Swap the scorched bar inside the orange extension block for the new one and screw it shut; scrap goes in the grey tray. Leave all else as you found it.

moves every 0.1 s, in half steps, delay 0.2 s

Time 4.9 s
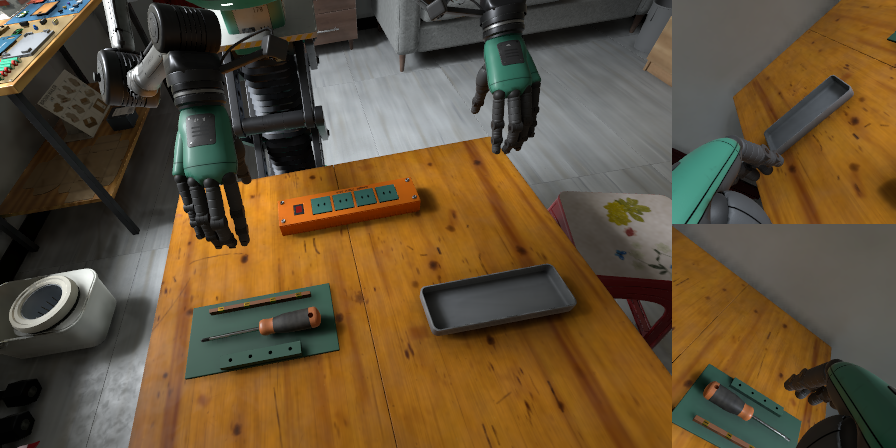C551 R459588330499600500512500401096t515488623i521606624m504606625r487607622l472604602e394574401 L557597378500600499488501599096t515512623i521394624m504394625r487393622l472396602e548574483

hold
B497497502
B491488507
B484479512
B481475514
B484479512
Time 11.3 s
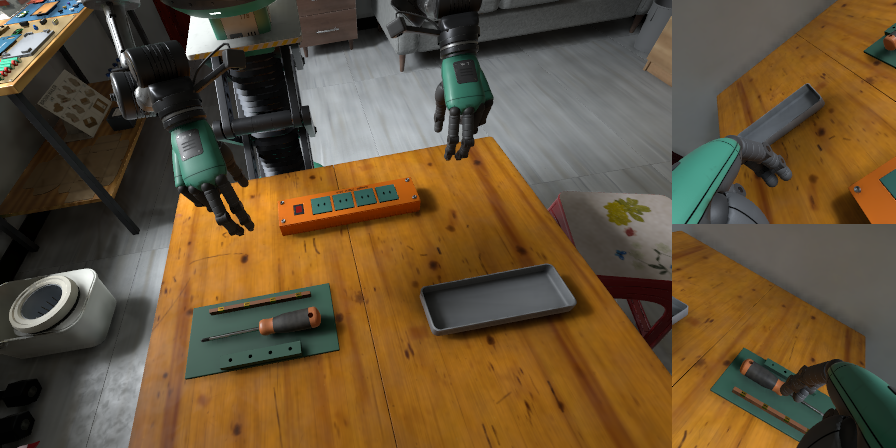C551 R453602345528596509523503403085t515498625i524597626m506599625r490540565l479539559e381591419 L535604373492600499484500599056t515490624i524421625m506417625r490460566l479461560e538581480

R490538530510492465500i500501500e439516540 L425516423497500512500t500497500i500502500m500504500
R488538530510492465500e452518545 L425516423497500512500t500499500
R488538530510492465500 L424514420497500514500t500487498i499506499m500507498r500500498l500500498
R490538530510492465500 L424514420495500513500t500498500i500501500m500501500r501500500l501500500
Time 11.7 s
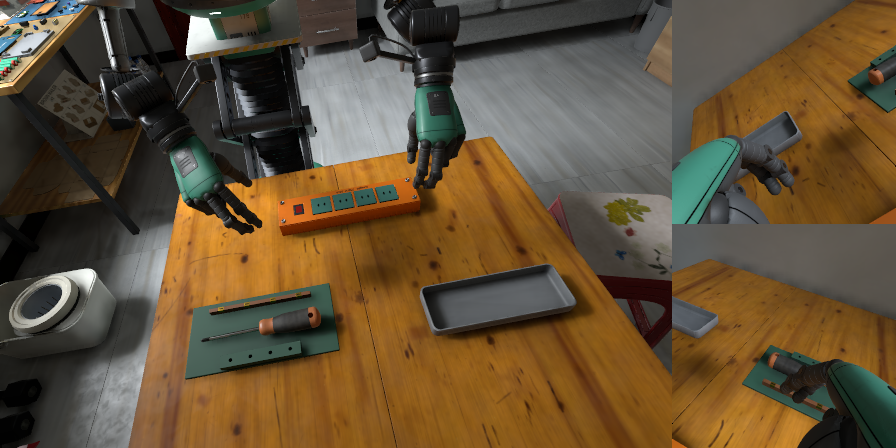C551 R452609352549585518530503404089t515495624i524599626m506599625r490540566l479539560e369594427 L520607357484599498485499599047t515485624i524423625m506423625r490460566l479461560e533585465

R490538530511492466500 L426514421496500511500i500499500
R490540530511492466500 L425516423497498512500m500497501r500500501l500500501
R491544529509494467500 L425516423497498512500
R492552527508494469500 L424516420497500512500i500499500
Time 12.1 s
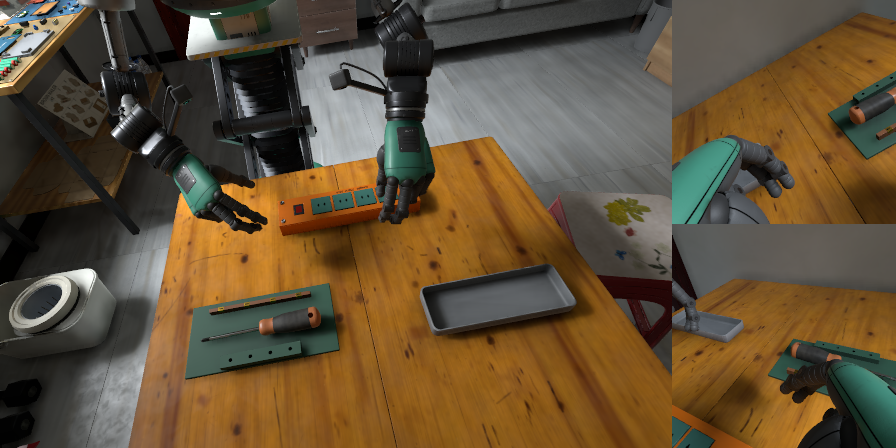C551 R451615357565571526535502406089t515495624i524599626m506599625r490540566l479539560e363597437 L506610343476597497484499599045t515483624i524424625m506423625r490460566l479461560e524587450

R491556522507496472500 L426514421496500511500
R494556515505496483500 L426514421496500511500
R499546508503498493500 L425516423497500512500
R500524504 L423516422497500512500e455468435
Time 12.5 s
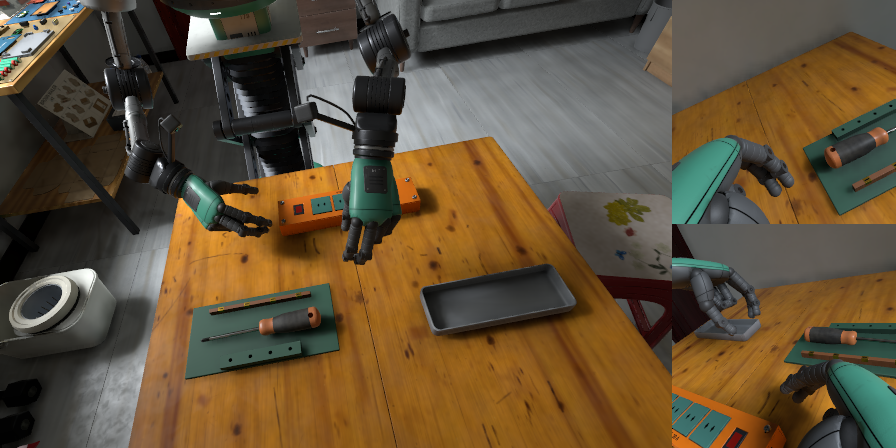C551 R450626362576557531538500408089t515495624i524599626m506599625r490540566l479539560e362598443 L491613327469595496485499599046t515484624i524423625m506423625r490460566l478461560e513585436

L428520426496498511500e470458439
L442530436496498509500e472458446
R500500500 L455542452497498507500
L471550471498498506500
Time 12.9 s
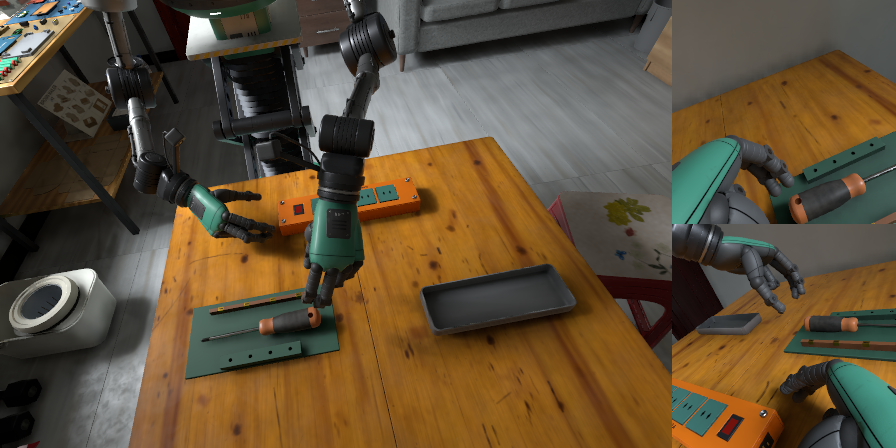C551 R450629363576556532539500408089t515495624i524599626m506599625r490540566l479539560e363598444 L477617312462592495485499599046t515484624i524423625m506423625r490460566l478461560e505577423

L485544488
R500498500 L497526497
hold
hold
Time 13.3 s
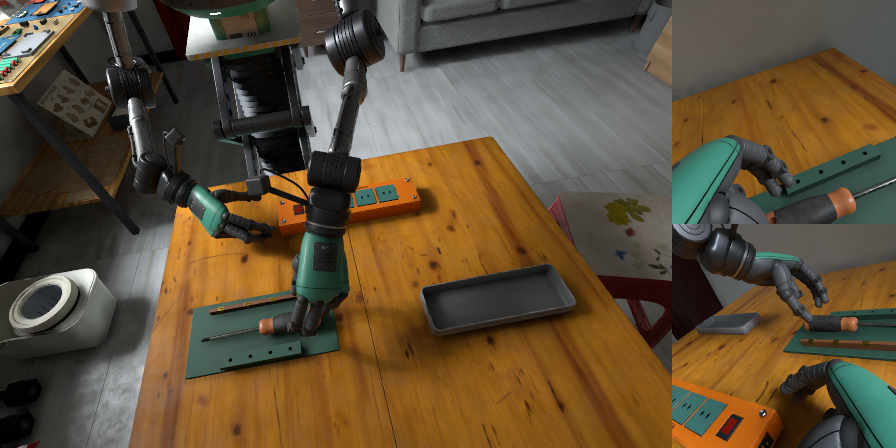C551 R450629363576556532539500408089t515495624i524599626m506599625r490540566l479539560e363599444 L473625308459591494484500599046t515484624i524423625m506423625r490460566l478461560e500575419

hold
L497510497499502502500
L498522495
L498526495
